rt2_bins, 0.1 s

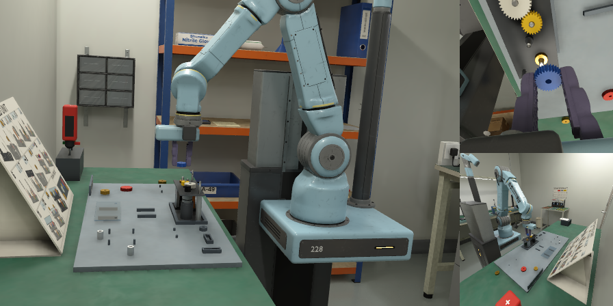R 36 -354 137, -1 0 -100, 0 -100 0, 22. Base. Camera 1244 -527 383, -96 23 -18, 22 97 6

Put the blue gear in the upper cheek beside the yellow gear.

0 131 130 123 128 128 128 212 128 128 128
